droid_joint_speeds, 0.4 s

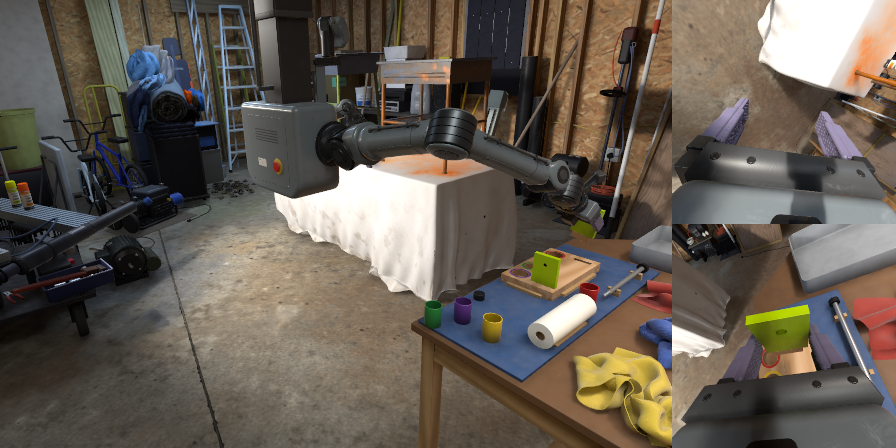R joints 19 105 -48 85 -6 19 -72, 504 -702 175, 80 3 -60, -8 -98 -16, 65. L joints 73 47 -57 94 -84 -36 43, 640 301 195, 58 5 -81, 80 14 59, 94. Torso joints 311. Base. Camera -733 -1160 613, 57 74 -35, 78 -62 -4

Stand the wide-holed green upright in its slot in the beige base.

[-0.13, -0.39, 0.03, -0.16, 0.22, -0.29, -0.54, 0.42, 0.00, 0.00, 0.00, 0.00, 0.00, 0.00, 0.00, 0.00, 0.000, 0.000, 0.000, 0.000]
